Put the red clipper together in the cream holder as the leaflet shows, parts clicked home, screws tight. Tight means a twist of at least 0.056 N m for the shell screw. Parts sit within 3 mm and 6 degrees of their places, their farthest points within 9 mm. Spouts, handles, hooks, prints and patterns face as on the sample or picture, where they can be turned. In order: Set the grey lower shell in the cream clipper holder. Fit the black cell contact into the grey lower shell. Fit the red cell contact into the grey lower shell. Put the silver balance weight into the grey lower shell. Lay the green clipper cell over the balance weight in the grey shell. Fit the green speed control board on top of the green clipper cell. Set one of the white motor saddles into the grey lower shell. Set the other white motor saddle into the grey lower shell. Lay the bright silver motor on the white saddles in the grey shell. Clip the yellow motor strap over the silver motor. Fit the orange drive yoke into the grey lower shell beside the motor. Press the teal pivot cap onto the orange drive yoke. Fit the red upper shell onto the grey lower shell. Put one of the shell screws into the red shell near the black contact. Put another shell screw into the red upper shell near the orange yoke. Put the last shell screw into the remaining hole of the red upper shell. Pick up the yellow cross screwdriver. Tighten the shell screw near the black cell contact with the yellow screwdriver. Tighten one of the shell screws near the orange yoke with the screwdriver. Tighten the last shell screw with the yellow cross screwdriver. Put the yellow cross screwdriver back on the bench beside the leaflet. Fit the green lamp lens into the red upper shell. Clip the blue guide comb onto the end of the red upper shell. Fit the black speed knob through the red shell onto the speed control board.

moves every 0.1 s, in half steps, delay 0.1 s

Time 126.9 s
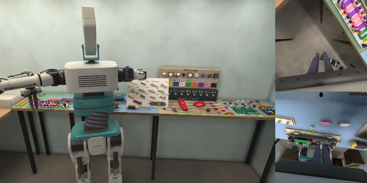C521 R442666606498579439600500497008e511602617 L306657548500600500551500586018e303585473

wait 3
R500508500502498501500
R499516497502496501500
R501520496
R501520498
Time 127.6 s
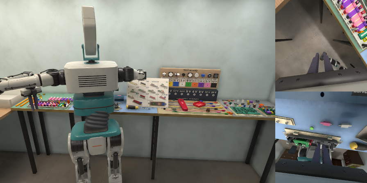C521 R442668606499579439600501499008e511602617 L306657548500600500551500586018e303585473

R500520500
R500516500
R500510500
hold
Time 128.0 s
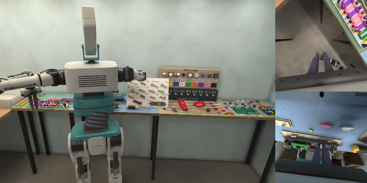C521 R442671605499579439600501499008e510604617 L306657548500600500551500586018e303585473

hold
R500500500500500500500
hold
hold
hold
R500500500500500500505
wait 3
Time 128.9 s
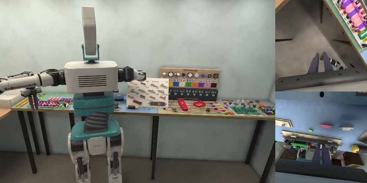C521 R442671605499579439600500499008e510604617 L306657548500600500551500586018e303585473

R500496500
R500484500502500501500
R499466502
R500446500
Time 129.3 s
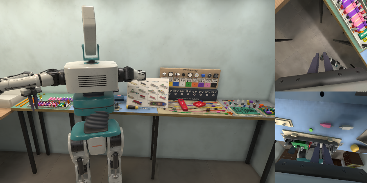C521 R442671605499579439600500499013e511604617 L306657548500600500551500586018e303585473

R499442497506496502500
R499458497521482504500
R499478497536468507500
R498490499550460512500
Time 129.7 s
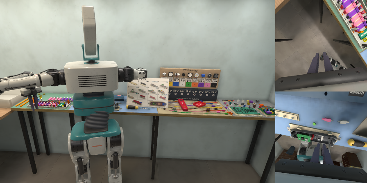C521 R442660605499582443600502502013e512598617 L306657548500600500551500586018e303585473

R497496501555456515500
R496496502553454514500
R494496501545460511500
R496498499531474508500
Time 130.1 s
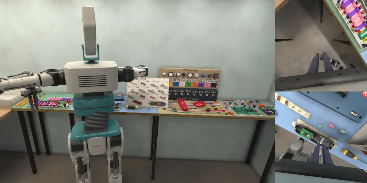C521 R441657605503599484592504538013e514593618 L306657548500600500551500586018e303585473

R497498501517486504500
R499500502506494502500
R500500500
hold
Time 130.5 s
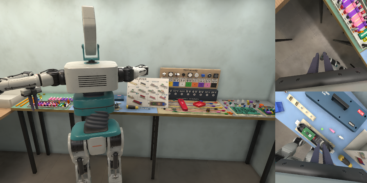C521 R440657606500600501586500551013e514592618 L306657548500600500551500586018e303585473

hold
B500500498
B500500490
B500500478
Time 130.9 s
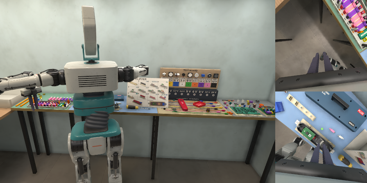C521 R441657605500600500586500550013e515592617 L306657549500600500552500586018e303585473

B500500465
L501500503 B500500453
B500500443
R501500498 L502500501 B500500436
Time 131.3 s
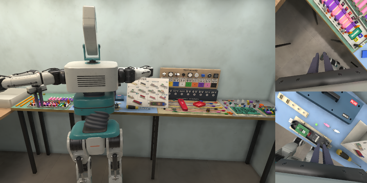C521 R449657604500600500591500542013e524592608 L309657561500600500560500580018e299585486

B500500430
B500500427
R502500501 B500500426
B500500428
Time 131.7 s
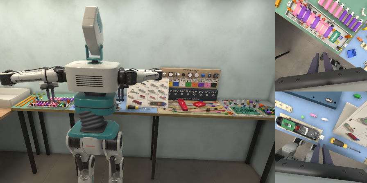C521 R469657596500600500598500519013e541592586 L323657588500600500577500564018e295585515

R500500500 B500500432
B500500439
B500500447
B500500457
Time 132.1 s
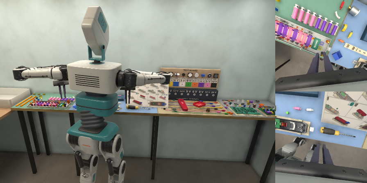C521 R483657587500600500600500499013e552592561 L339657608500600500588500547018e297585543

B500500469
R499500502 L498500499 B500500482
hold
L498500499
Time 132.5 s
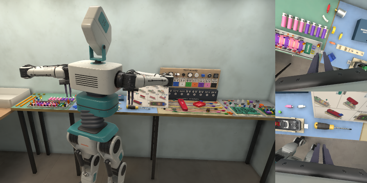C521 R489657582500600500600500490013e556592548 L346657615500600500592500539018e300585556

hold
hold
L499500504498510503503
L498500511496522507500
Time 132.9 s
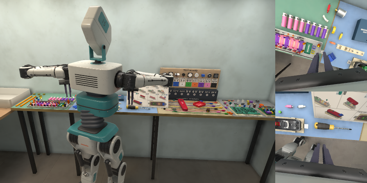C521 R488657582500600500600500490013e556592548 L346657615500600500592500539018e300585556

L497502522491540511500
L493502532487556516500
L493502536485568519500
L492502540484572521500
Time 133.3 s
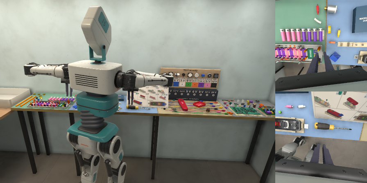C521 R488657582500600500600500490013e556592548 L345657619491599494599509511021e301583567

L493500543483574522500
L493500543483574522500
L493500543484574521500
L493500546484574521500
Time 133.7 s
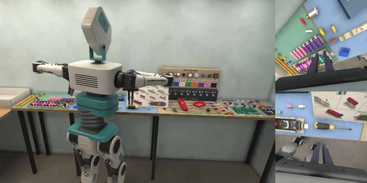C521 R489657582500600500600500490013e556592548 L343657630469595492582523448021e306583585

L493500546484574521500
L495500547484576521500
L494500549484576521500e518498531
L496500550484574521500e515498524
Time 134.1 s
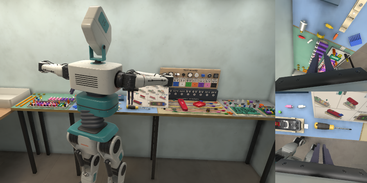C521 R488657582500600500600500490013e556592548 L342657640453588503536523410021e312584596

L497500548484574521500e511500517
L498502547484574521500e506500509
L500504543484572521500
L502510537483568518500
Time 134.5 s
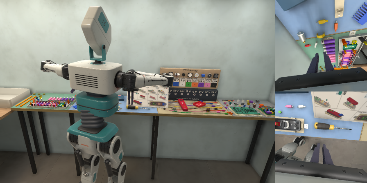C521 R489657582500600500600500490013e556592548 L341658651446582521479512403021e314584600

L502516530488552514500
L500520522493536510500
L501528517497520505500
L499534512
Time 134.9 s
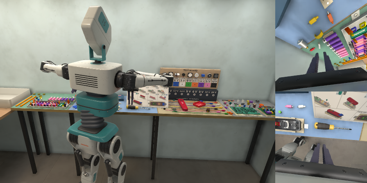C521 R488657582500600500600500490013e556592548 L341662657448579534446500416021e314584599

L500534507
L501528503
L500516500
L501506498
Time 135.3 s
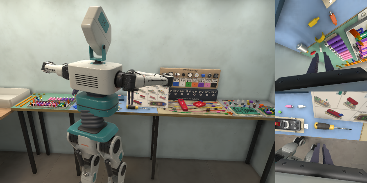C521 R489657582500600500600500490013e556592548 L341668658448579534445500416021e316586601

hold
hold
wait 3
L500512500
L500524500498500499500
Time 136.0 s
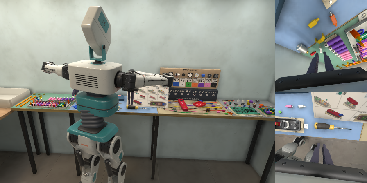C521 R489657582500600500600500490013e556592548 L341669658449579534445500416021e316586601

L498526499
L497522501
L500514500
hold
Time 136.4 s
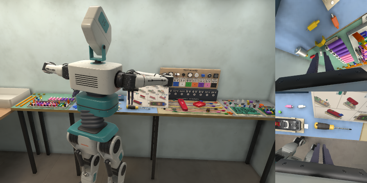C521 R488657582500600500600500490013e556592548 L341673658449579534445500416021e317587602

hold
L500498500500500500494
hold
hold
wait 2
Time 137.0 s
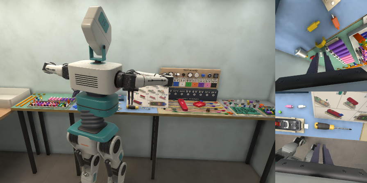C521 R488657582500600500600500490013e556592548 L341674658449579534445500416021e317587602

L500500500500500500494
hold
L500500500500500500497
hold
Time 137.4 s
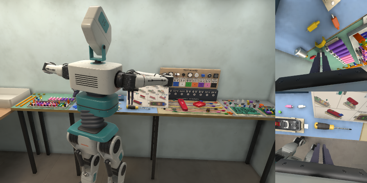C521 R488657582500600500600500490013e556592548 L341674658449579534445500416008e317587602

hold
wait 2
L500486500
L500470500
L500454500
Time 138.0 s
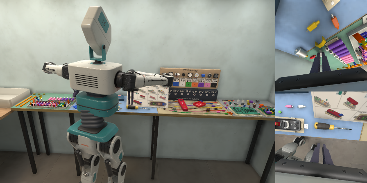C521 R488657582500600500600500490013e556592548 L341674658449579533445500416007e317587602

L500442500
L503428499
L509422494500496500500
L533436479500476500500
